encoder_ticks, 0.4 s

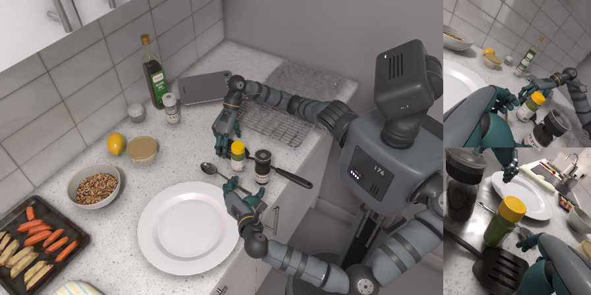R joints -26 53 61 104 90 -97 -34, 286 -439 35, -4 8 -100, 91 42 0, 96, tips 15 -10 124, 24 103 125, 6 104 126, -10 40 66, -21 40 59. L joints 64 3 -64 67 123 -59 7, 367 -207 111, -80 -51 -33, -53 85 -3, 70, tips 15 -4 124, 21 -89 125, 4 -89 125, -13 -90 122, -28 -91 109. Torso joints 841. Camera 705 294 947, -31 -60 -74, -85 52 -6
1750,2653,2748,3236,3068,944,1657,96,15,-10,124,24,103,125,6,104,126,-10,40,66,-21,40,59,2775,2086,1324,2811,3449,1375,2131,70,15,-4,124,21,-89,125,4,-89,125,-13,-90,122,-28,-91,109,841

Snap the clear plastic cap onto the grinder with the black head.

1746,2630,2724,3234,3050,967,1632,96,15,-10,124,24,104,125,6,104,125,-10,40,66,-22,40,58,2775,2086,1324,2810,3449,1375,2131,70,15,-4,124,21,-89,125,4,-89,125,-13,-89,122,-28,-91,109,841
